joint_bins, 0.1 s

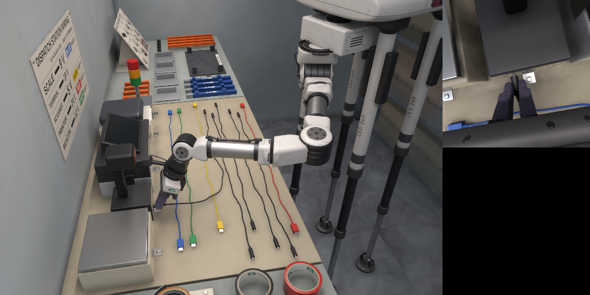R joints -56 81 92 93 -73 -65 -20, 864 46 869, 41 -15 -90, -34 -94 0, 10. Torso joints 657. Base. Camera 1074 864 1649, -38 -72 -57, -88 48 -2

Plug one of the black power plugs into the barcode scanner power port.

128 128 128 127 128 128 128 0 128 128 128 128
